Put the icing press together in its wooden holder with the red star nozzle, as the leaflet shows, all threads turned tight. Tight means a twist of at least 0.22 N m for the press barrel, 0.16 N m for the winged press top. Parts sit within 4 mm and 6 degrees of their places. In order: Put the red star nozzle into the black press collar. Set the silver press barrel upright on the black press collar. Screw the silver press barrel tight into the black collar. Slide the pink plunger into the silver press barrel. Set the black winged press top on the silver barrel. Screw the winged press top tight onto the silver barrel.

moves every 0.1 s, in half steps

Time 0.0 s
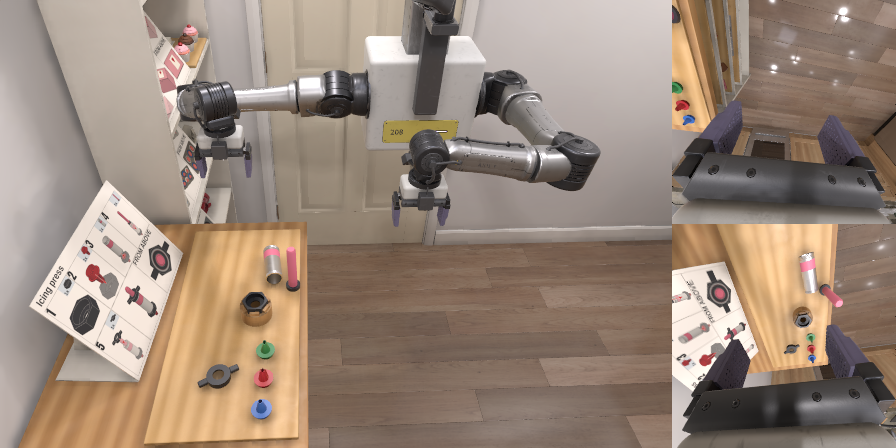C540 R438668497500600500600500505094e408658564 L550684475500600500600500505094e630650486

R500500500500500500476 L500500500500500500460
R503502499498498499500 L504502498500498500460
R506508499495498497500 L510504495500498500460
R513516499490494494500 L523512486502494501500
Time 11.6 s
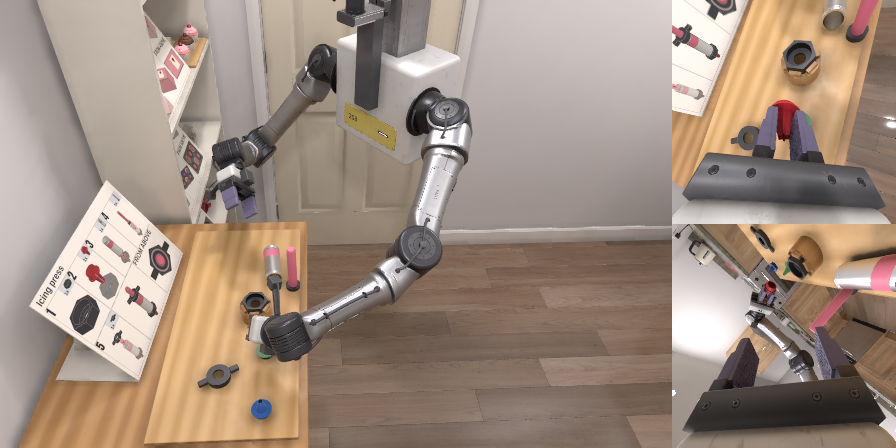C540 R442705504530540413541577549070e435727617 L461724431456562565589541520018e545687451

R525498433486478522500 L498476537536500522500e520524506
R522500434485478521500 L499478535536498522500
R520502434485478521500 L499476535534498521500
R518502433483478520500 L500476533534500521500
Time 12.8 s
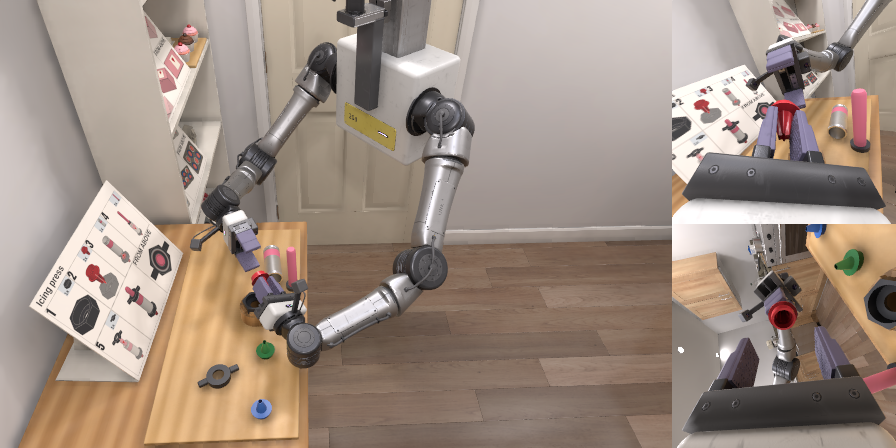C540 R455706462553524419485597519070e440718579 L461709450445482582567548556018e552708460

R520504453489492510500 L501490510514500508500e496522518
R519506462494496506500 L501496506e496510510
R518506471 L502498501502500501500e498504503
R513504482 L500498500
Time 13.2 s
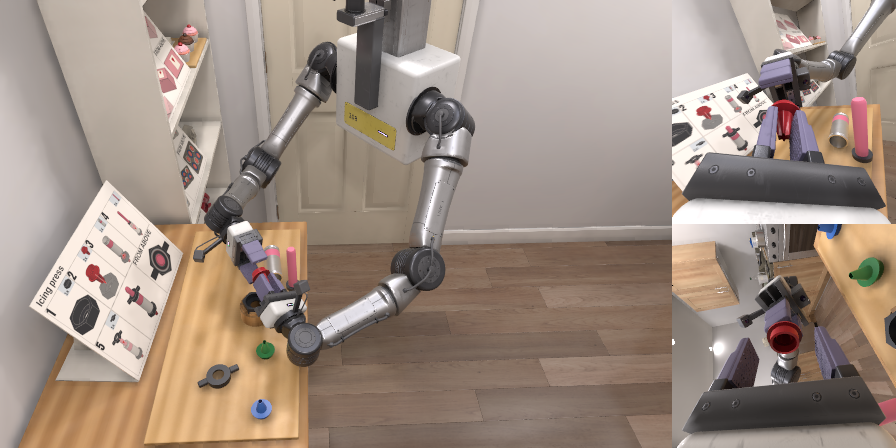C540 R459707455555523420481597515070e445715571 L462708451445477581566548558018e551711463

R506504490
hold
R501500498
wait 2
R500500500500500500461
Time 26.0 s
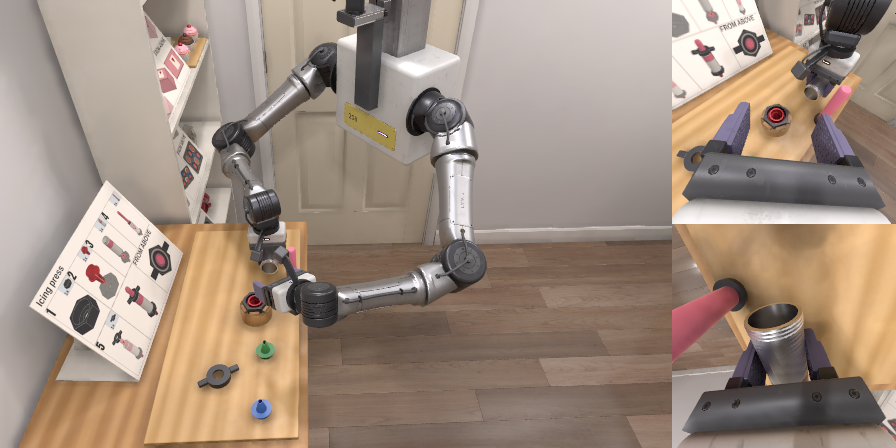C540 R458741498506600496400506499046e426698576 L467709450440541569578510562076e570696450

R488482493495536485500 L495496511496494491500
R485484493495536485500 L496496514496494491500
R485484490495536485500 L494496513495494490500
R483484489495536485500 L494496513495494490500
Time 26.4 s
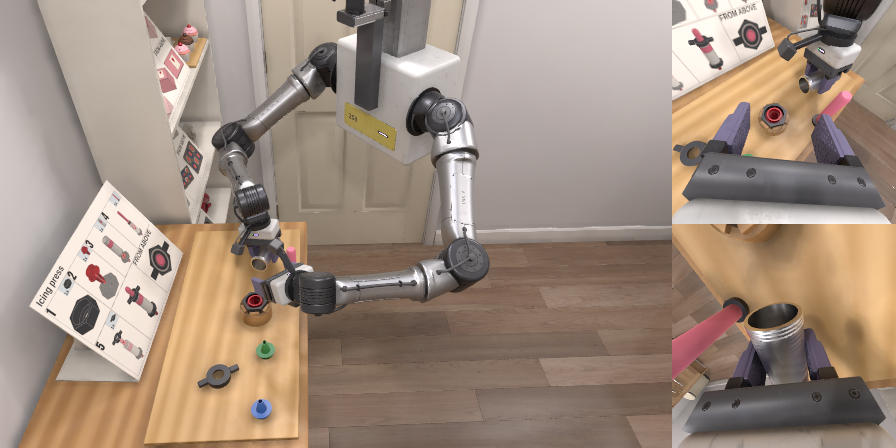C540 R456737497515598489405517525046e425699579 L466709453440547564575506566076e571694449

R480484487498536485500 L495496511496494491500
R480484487499536483500 L495498511496494491500
R481486488499536483500 L497498512496494491500
R481486488500534481500 L495494511496494491500
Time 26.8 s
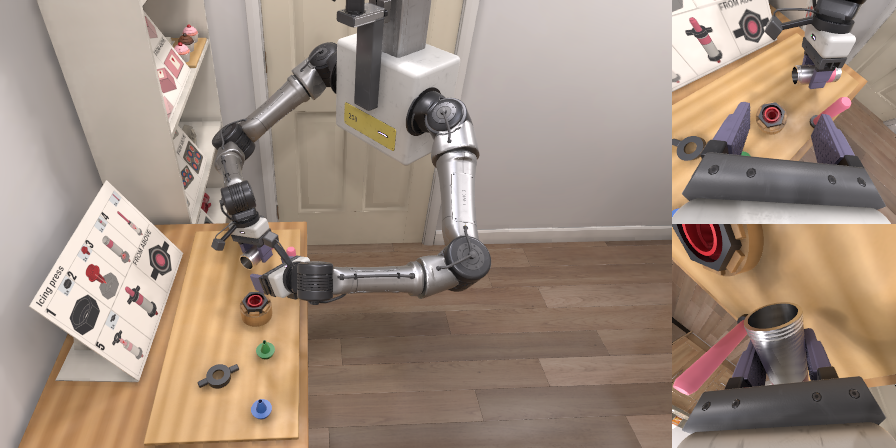C540 R451734494523596483417528548046e424701581 L465708455440553560572503569076e571692448

R482486487500534481500 L494496513496494491500
R483486482500534481500 L494496513495494490500
R489490488501526484500 L496496510
R496494495 L500498504
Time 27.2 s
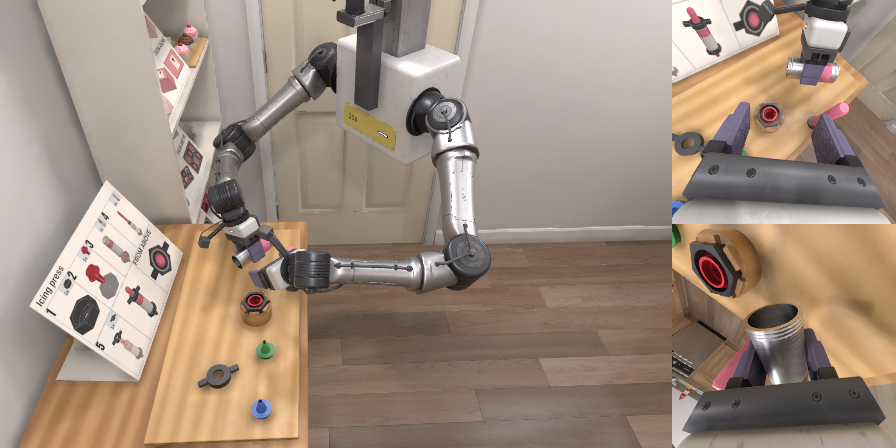C540 R448732492531592478433538564046e425702582 L464707458441558557570501571076e571690448

R498498499500504500500
hold
R500500500500500500500
R498496496501506494500 L498498503499498497500
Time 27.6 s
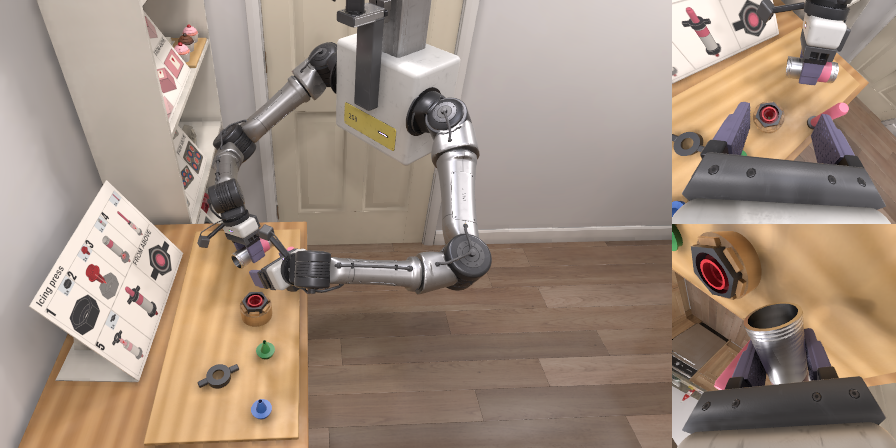C540 R448732492531592478434538565046e425702582 L464707458441558557570501571076e571690448

R495492490503520488500 L496498507497494493500
R491490485504530482500 L494496510495494492500
R492488483504532479500 L494496513495494492500
R493488484505532477500 L496496514495492492500
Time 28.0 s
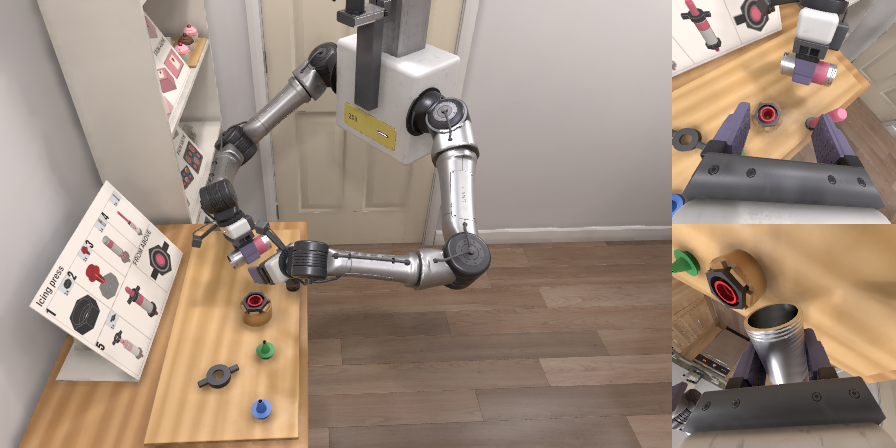C540 R447729488538588473454543578046e426703581 L463707460442563552567500574076e570688447

R496490483505532477500 L495496511495492490500
R499492483507532478500 L495496511496492491500
R502492482507532478500 L494496513495494492500
R503490483508530476500 L494496513495494492500
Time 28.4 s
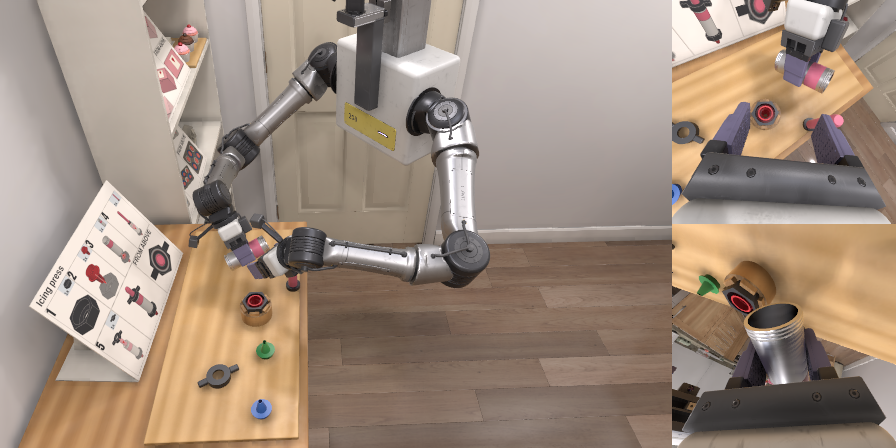C540 R446728485545584468478545587046e428705580 L462706462444568547563498578076e569686446

R505492484509530475500 L494494513495492492500
R506492483509530475500 L495496511495492492500
R510492485510528476500 L495496511495492492500
R510490485511526474500 L495496511495492492500
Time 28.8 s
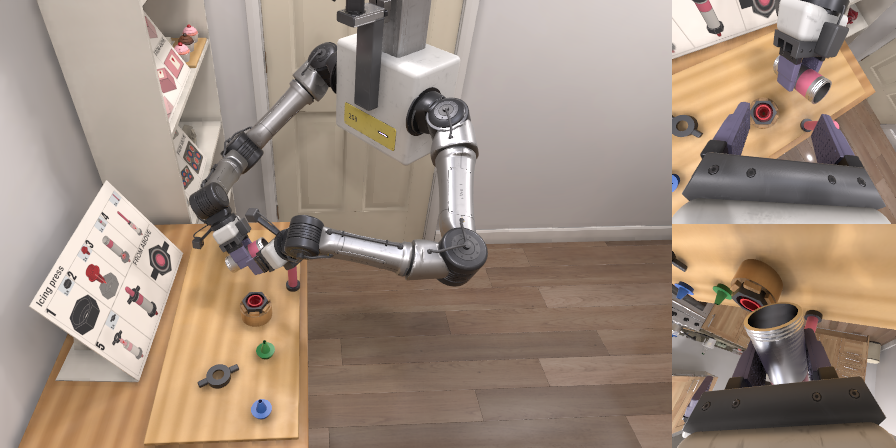C540 R448726482552577463505540591046e431707579 L461705465445572542558497581076e567684446

R510492485511526474500 L496494514495492492500
R510492485511528474500 L494494513495492492500
R511492483511526474500 L495496511495492492500
R510492485512524472500 L495496511494492494500
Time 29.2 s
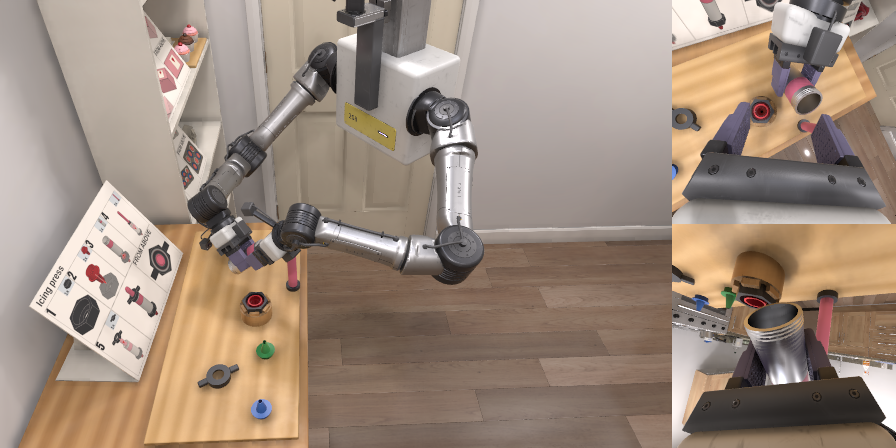C540 R450724478559569458533527591046e433709577 L460704468447577535552497585076e565682445

R507490485512524472500 L494496513494492494500
R504490486512524472500 L493498515495492492500
R503490488514522473500 L492504514497494493500
R501492491511516479500 L487514513498496496500e483496501
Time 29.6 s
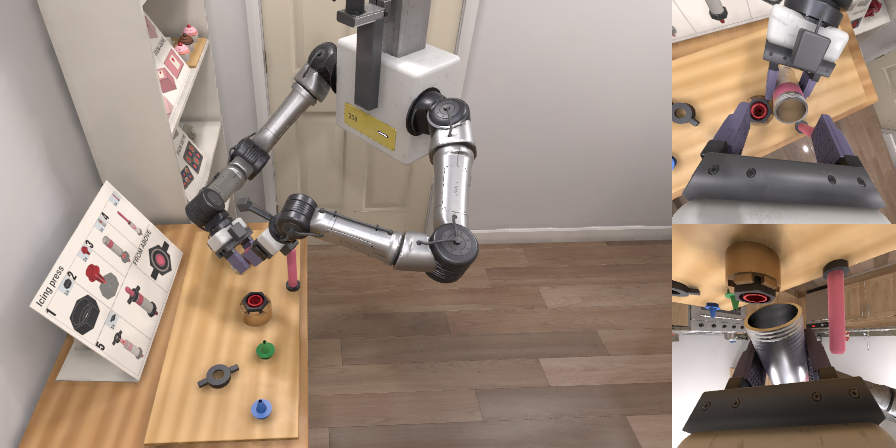C540 R451722475565561454551510585046e436710575 L458704471449581530548498588076e562681445

R500494493507510485500 L483526513498496499500
R500496496504506493500 L478532512498498499500
R501498498502502497500 L477538514
L479530511
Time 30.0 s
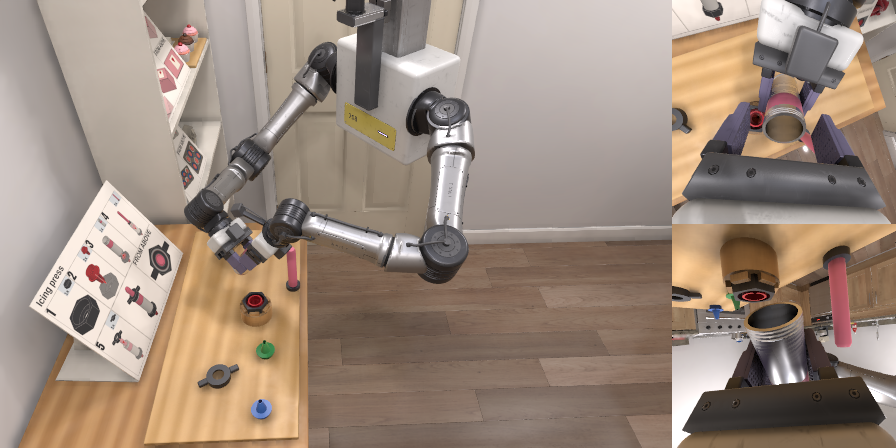C540 R451722475566558453555505584046e437710575 L454711474449581529547498588076e558683446

L486520508
L493510503
hold
L500502500
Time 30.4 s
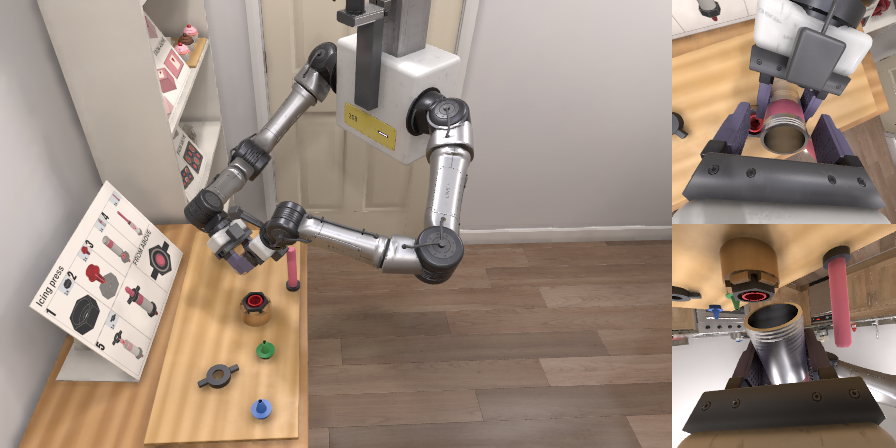C540 R451722475567558453554505584046e437710575 L453713474449581528547498588076e556685447

hold
hold
L500500500500500500461
hold
hold
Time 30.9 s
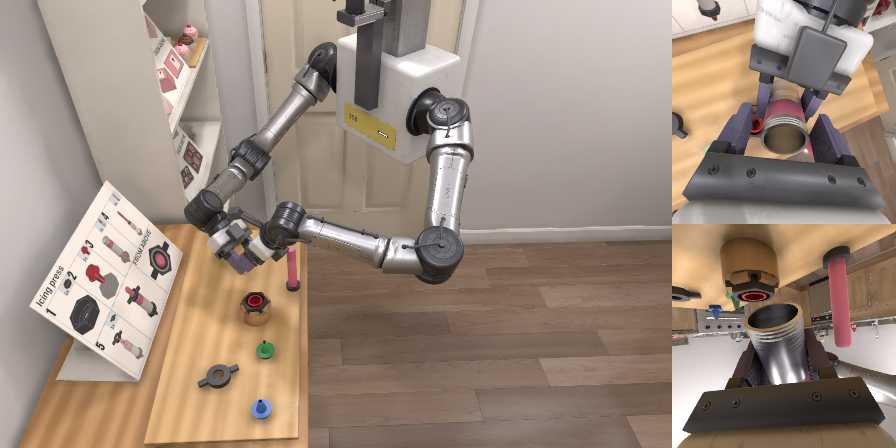C540 R451722475567558453554505584046e437711575 L453713474449581529547498588067e556685447

hold
hold
hold
hold
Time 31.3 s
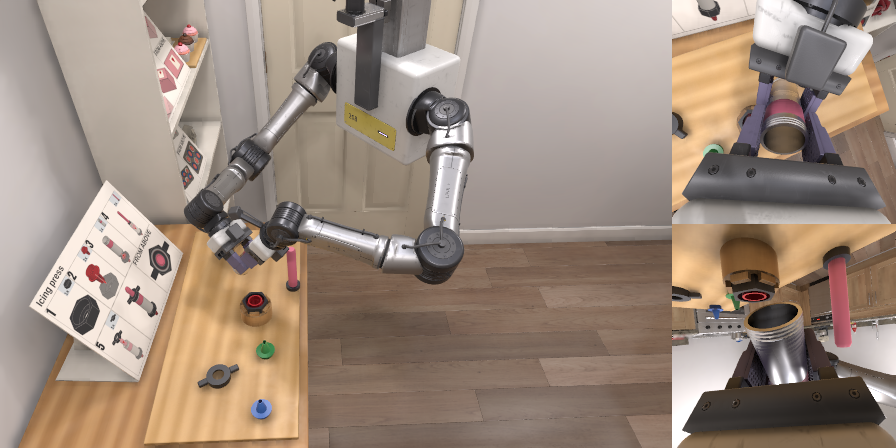C540 R451722475567558453554505584046e437710575 L453713474449581529547498588045e556685447

hold
hold
L500500500500500500490
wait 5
R500500500500500500513
hold
hold
hold
hold
L500498500
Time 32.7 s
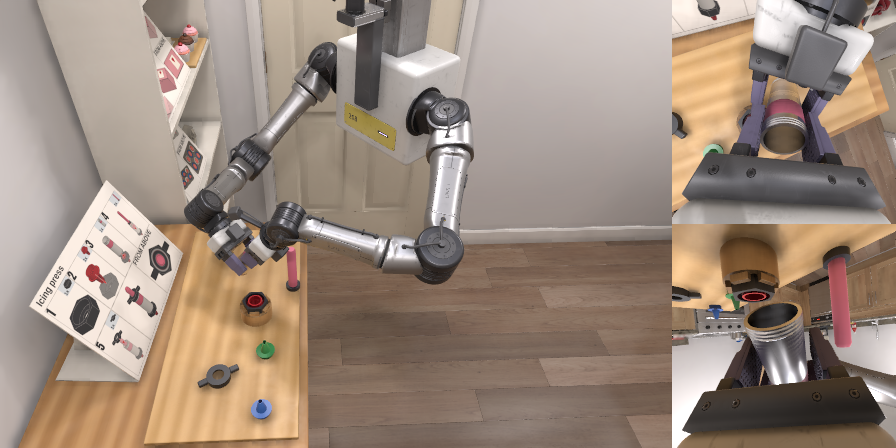C540 R451722475567558453554505584059e437711575 L453713474449581529547498588045e556685447

hold
hold
R496498502 L502502497
R492494505 L506506494498500499500
R485486512502502501500 L511510490497500493500
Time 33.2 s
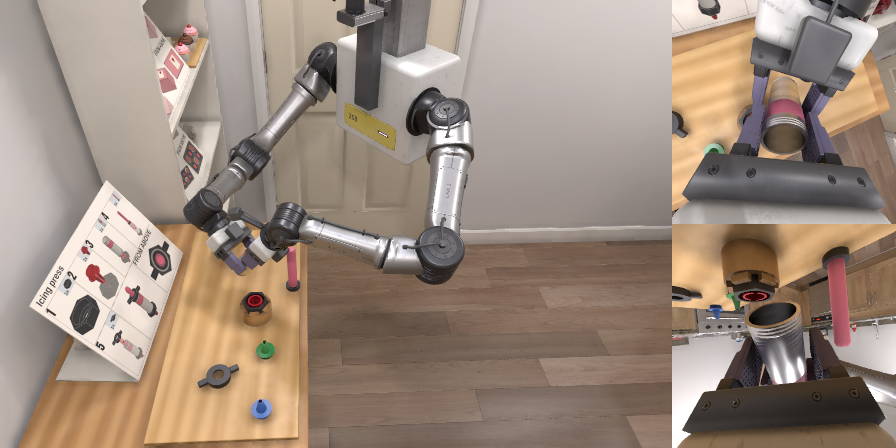C540 R450721475567558453554505584059e436710575 L453714474449582528547499588045e557685447

R477478518 L515512483492498486500
R473474528508504503500 L512510477488498478500
R479474537514508504500 L503506473485498472500
R496478545521512508500 L495500471483498466500
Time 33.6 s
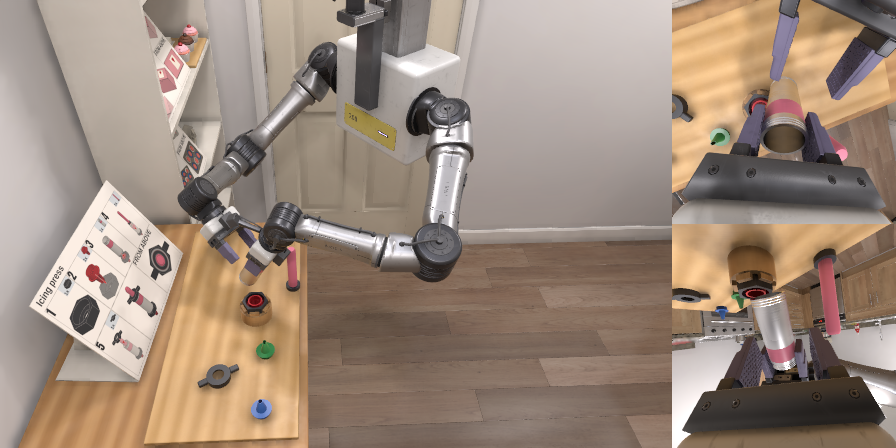C540 R446716481564562454557501582059e432709579 L455716469462590521546499589045e553682447

R516486550524514510500 L492498471482498465500
R535494557526516511500 L491498473482498465500
R548502563527518510500 L492498476482498465500
R552506563526520511500 L493502481484498469500
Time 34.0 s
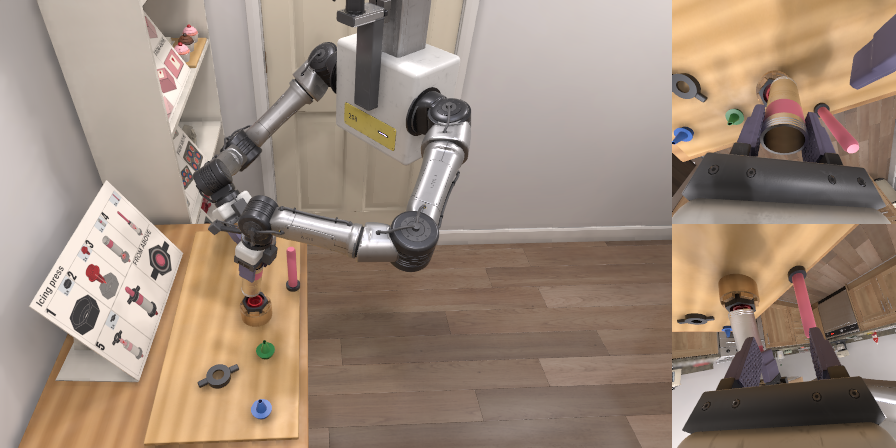C540 R452715493553575460567492574059e428710587 L453716464486599508544499590045e541675449

R548508556524518510500 L495508485485498474500
R537506542516514508500 L498510492489498484500e471482508
R525504528511508505500 L500510496494500491500e485492505
R514500516508504503500 L501506498498500496500e496500502
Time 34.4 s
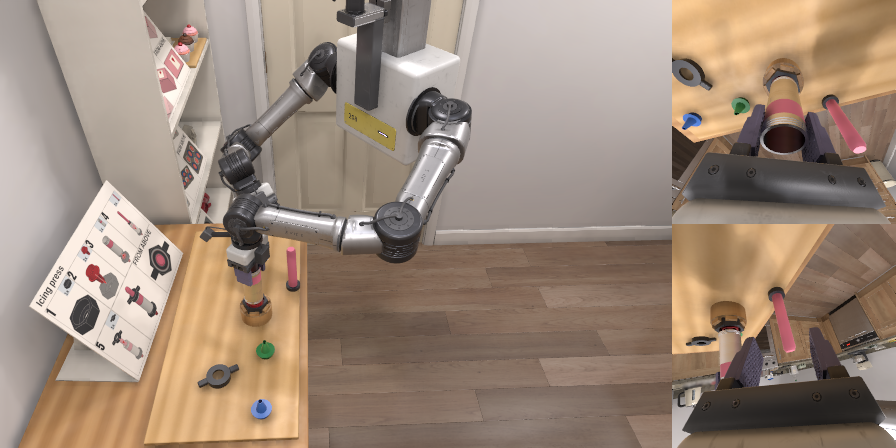C540 R460716502544583465575487565059e427712591 L453718462499600500543500590045e534672451

hold
R501500503500500500500
R500500500
hold
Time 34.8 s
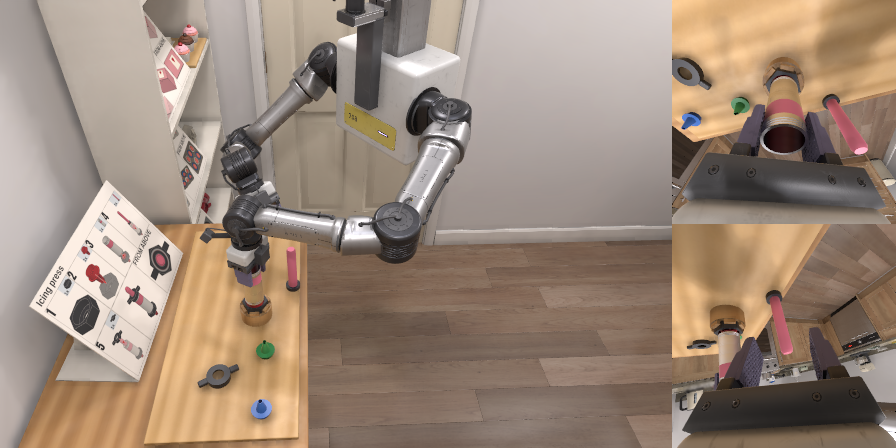C540 R461716503543583466576487564059e427712592 L453718462500600500543500590045e534673451

hold
L505502496505500510500
L510504492509500520500
L511508493508500517500
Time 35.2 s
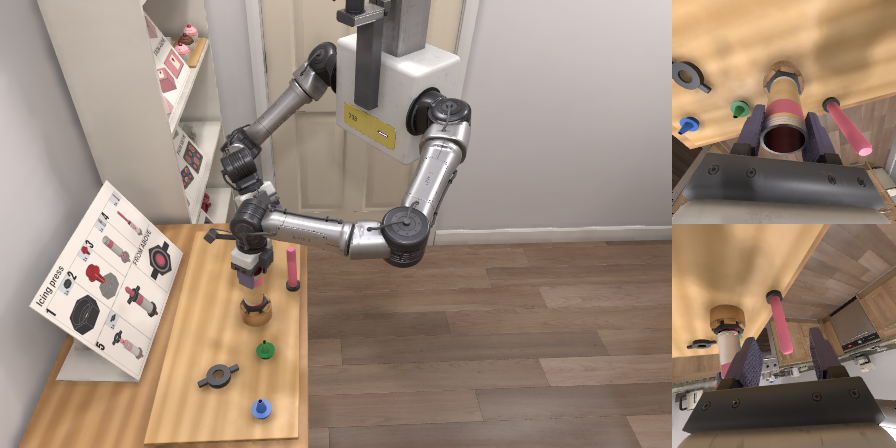C540 R461716503544583466576487564059e427712592 L454719461493600503543500590045e538674450

L507508497504500509500
L501504498502500504500
L502500497
L505500496
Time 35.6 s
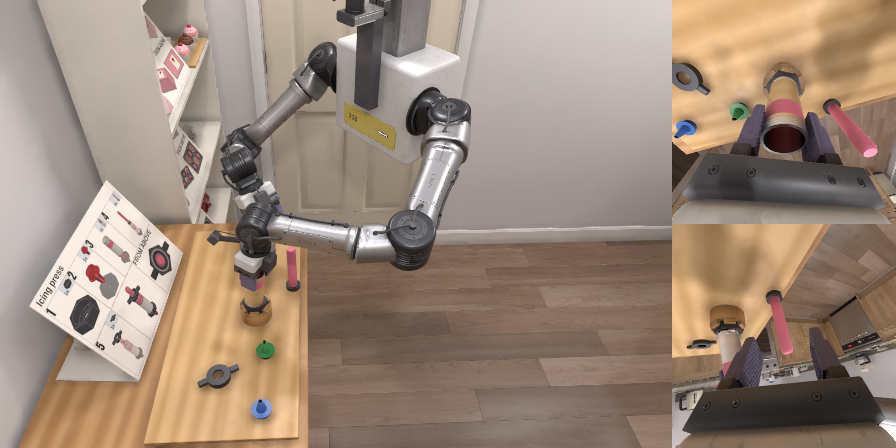C540 R461716503544583466576487564059e427712592 L455720460489599505543500590045e541676449

L506500499
L499502502496500495500
L492502505495500490500
L488506504493500484500
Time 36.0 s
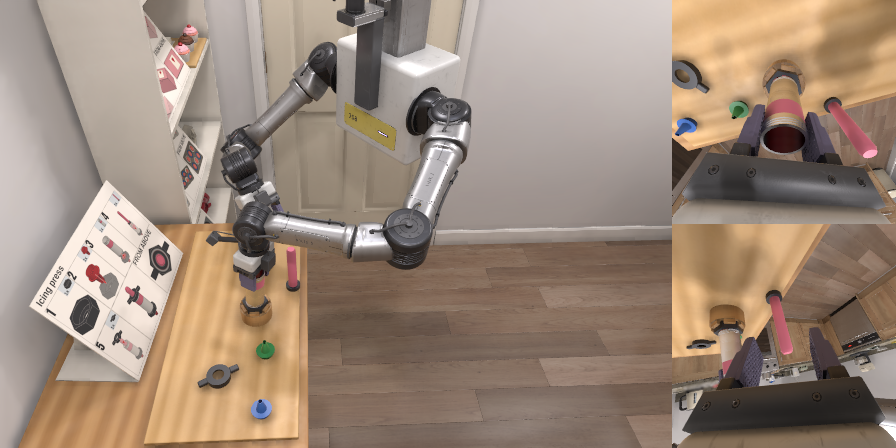C540 R461716503544583466576487564059e427712592 L454720460494600503543500590045e539675449

L488506504493500484500
L491504504495500490500
hold
L500502500
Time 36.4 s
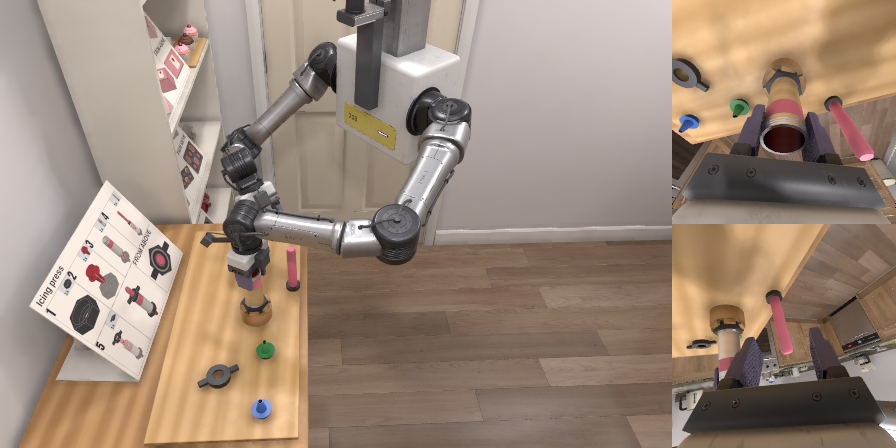C540 R461716503544583466576487564059e427712591 L453721461500600500543500590045e534674452

hold
L500502500500506500500
L500502500500534500500
L500502500500566500500e501492498
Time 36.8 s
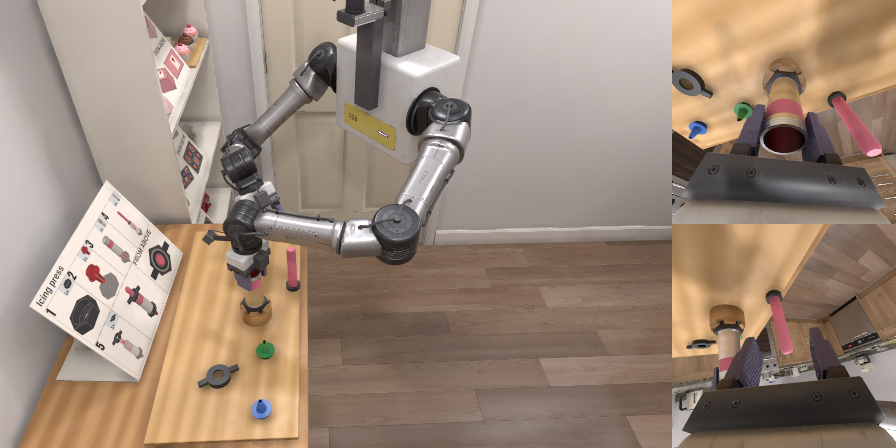C540 R461716503544583466576487564059e427712592 L453721461501600500557500582045e534674452

L498502499501592503500
L498502499502604501500
L497502501500610500500e501490498
L497502501500612500500
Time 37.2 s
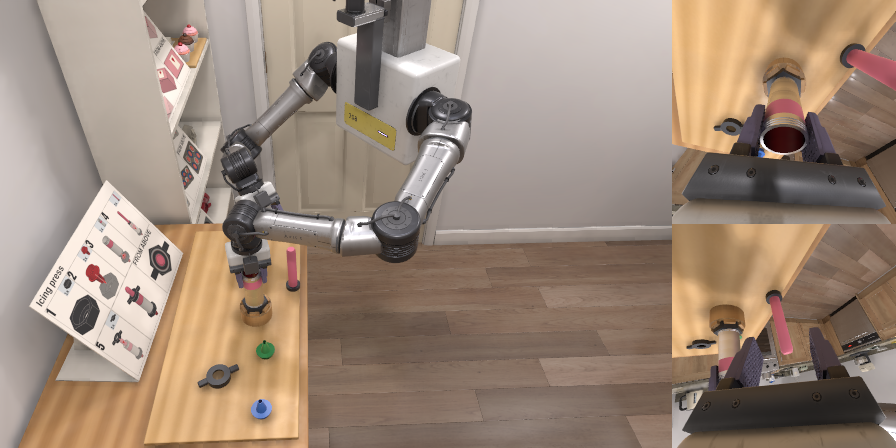C540 R461716503544583466576487564059e427712592 L453721461500600499598500521045e534672451

L500502500502612501500
L500502500502612501500e501492498
L499502502500612500500
L499502502500612500500
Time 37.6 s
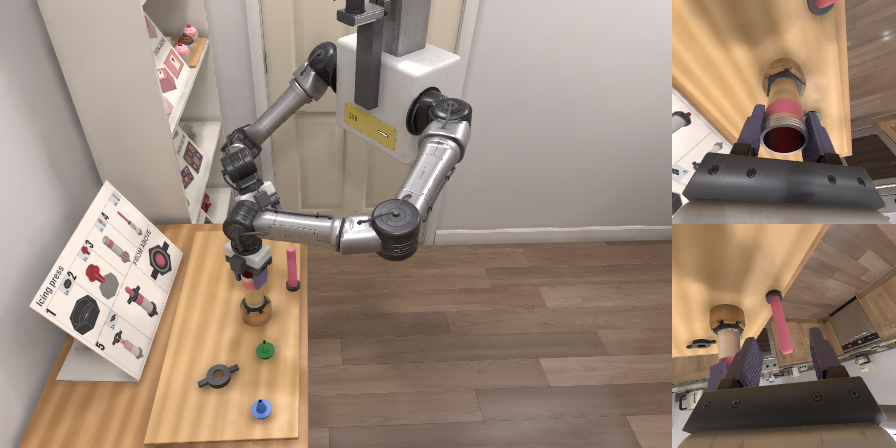C540 R461716503544583466576487564059e427712592 L453721461500600500582500443045e534670451

L500502500500610500500e498492499
L500502500500610500500
L500502500500612500500
L500502500500612500500
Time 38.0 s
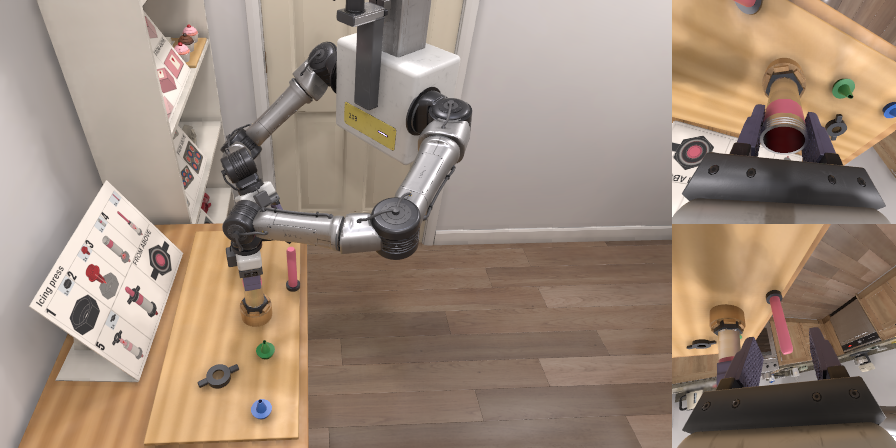C540 R461716503544583466576487564059e427712592 L452721461500600500515500401045e534669451

L500502500498612499500e496488500
L500502500498612499500
L500502500498612499500
L501502498498612499500
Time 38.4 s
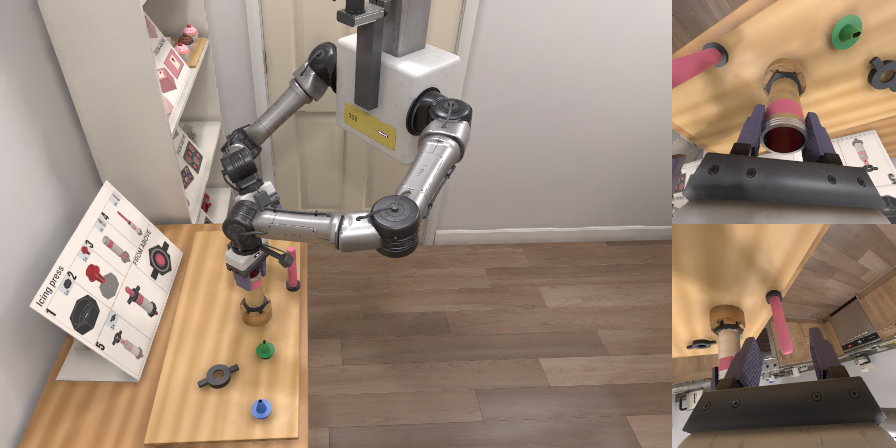C540 R461716503544583466576487564059e427712592 L452721461500600500439500421045e533668451

L501502498498612499500e500494500
L501502498500612500500
L501502498499612502500
L501502498499610502500e501494498
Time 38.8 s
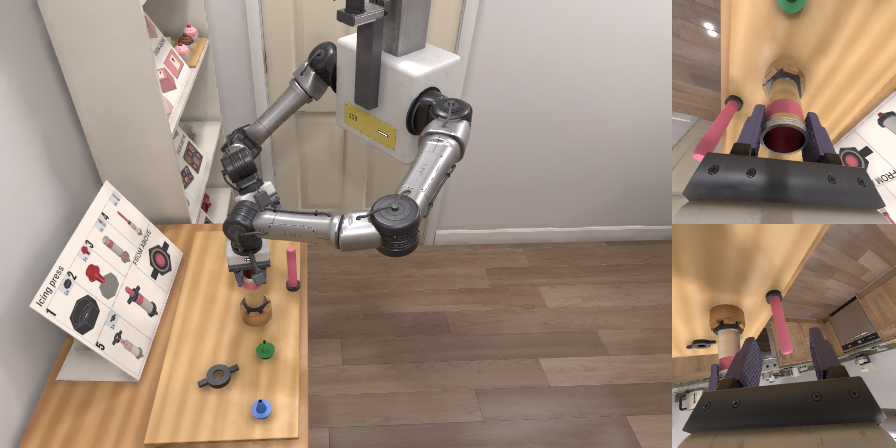C540 R461716503544583466576487564059e427712592 L453721461500600501400500490045e533667450

L500502500497612501500
L499502497497612501500
L499502497499612502500e498492499
L501502498499610502500
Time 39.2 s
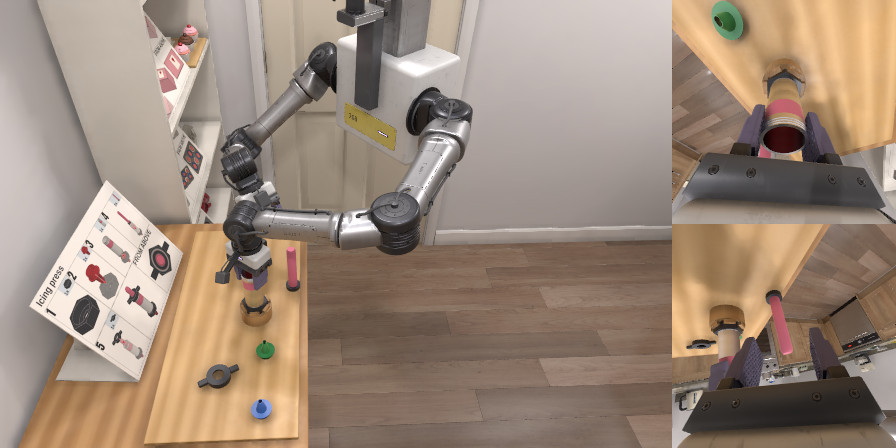C540 R461716503544583466576487564059e427712591 L453722461500600500424500565045e533665450

L501502498499610502500
L499502497500610500500
L499502497500600500500
L500502500499584502500e498492499
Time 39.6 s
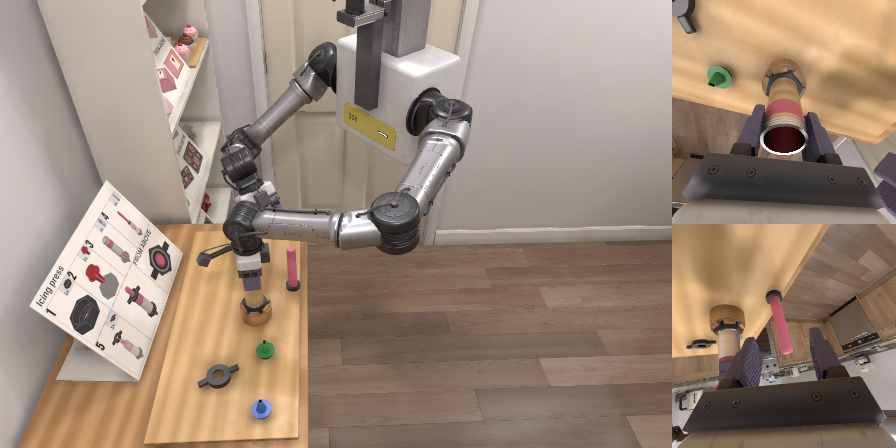C540 R461716503544583466576487564059e427712591 L453722461500600500489500599045e533665450

L500502500499552502500
hold
hold
hold
L498502499500500500510
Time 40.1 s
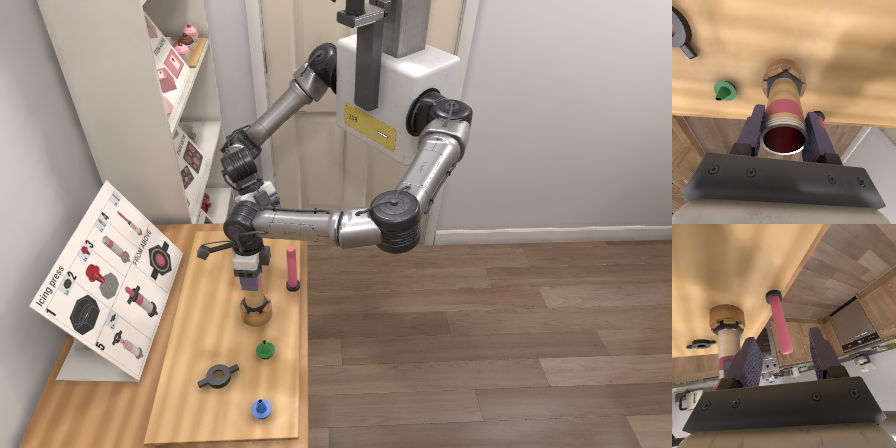C540 R461716503544583466576487564059e427712591 L453722461500600500505500600045e533664450

L498502499500500500509
hold
hold
hold
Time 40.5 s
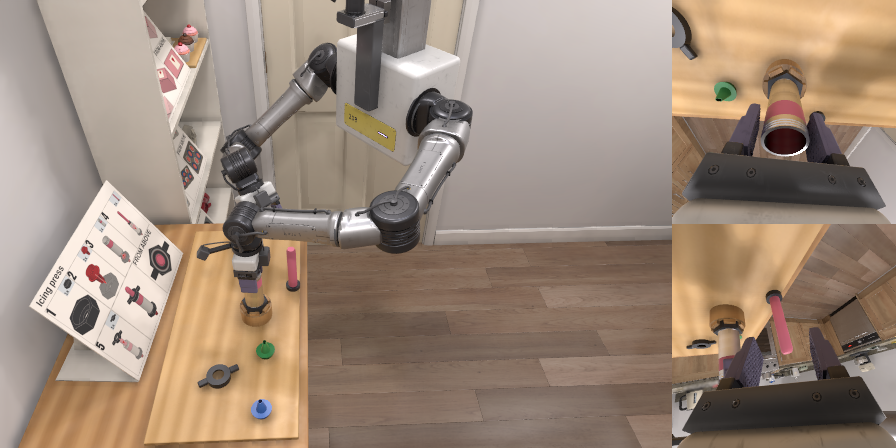C540 R461716503544583466576487564059e427712591 L453722461500600500505500600054e533664450

hold
L500500500500482500500
L500500500500450500500
L500500500500422500500
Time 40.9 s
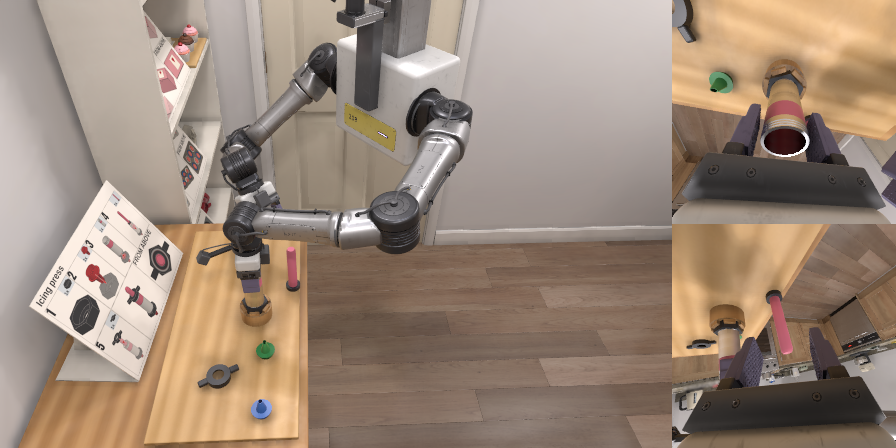C540 R461716503544583466576487564059e427712591 L453722461500600500482500598054e533665450

L500498500500404500500
L500500500500394500500
L500500500500390500500e500498500
L500500500500390500500
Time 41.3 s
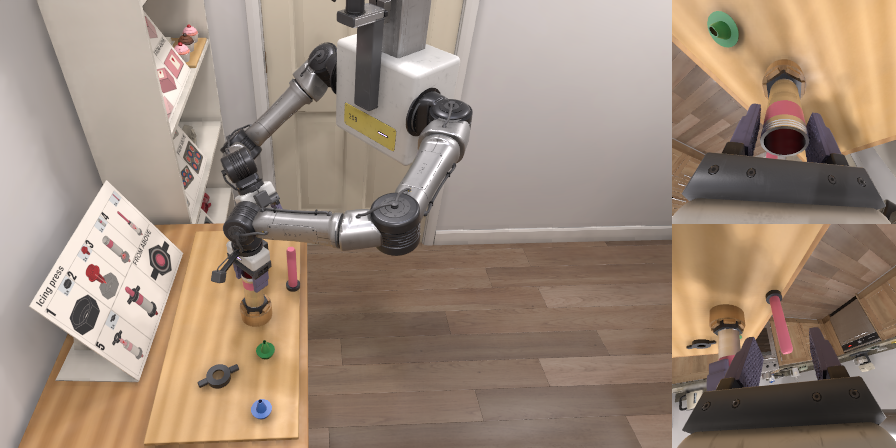C540 R461716503544583466576487564059e427712591 L453722461500600500419500558054e533666450

L498500499500392500500
L500502500500392500500
L500500500500392500500
L500500500500390500500e500500500
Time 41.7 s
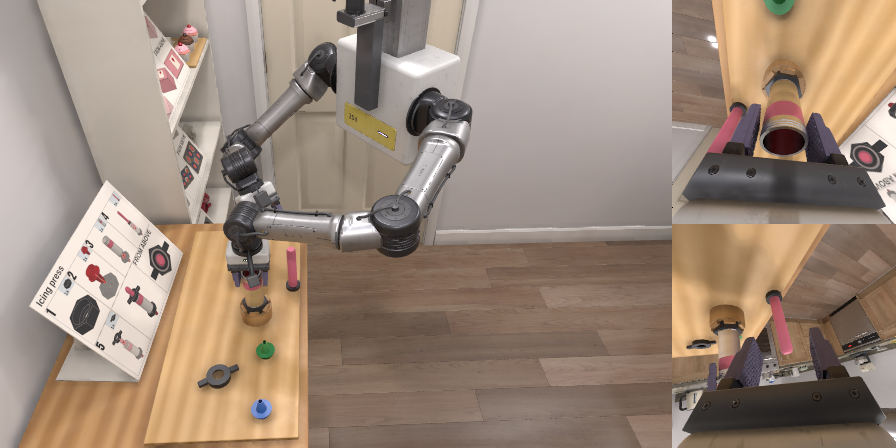C540 R461716503544583466576487564059e427712591 L453722461500600500401500483054e533667450

L500500500500390500500
L500498500500392500500
L500500500501392498500
L500500500501390498500e499504502
